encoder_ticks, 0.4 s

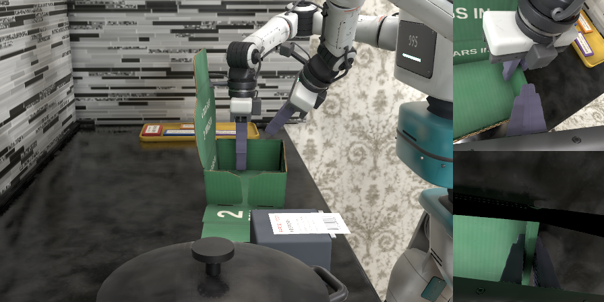R joints 99 36 -108 97 -84 77 -115, 476 -171 889, 0 0 -100, -10 -100 0, 13. L joints 122 3 -117 117 -123 38 -53, 406 -147 982, 43 -52 -74, -31 -85 42, 0. Torso joints 355. Base. Camera 539 1078 1291, -2 -96 -28, -100 2 0
3179,2462,816,3155,1091,2920,735,13,3439,2079,712,3378,649,2481,1442,0,355,0,0,2048

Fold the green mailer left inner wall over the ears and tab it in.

3186,2463,822,3151,1101,2930,729,13,3374,2065,690,3379,512,2512,1495,0,354,0,0,2048
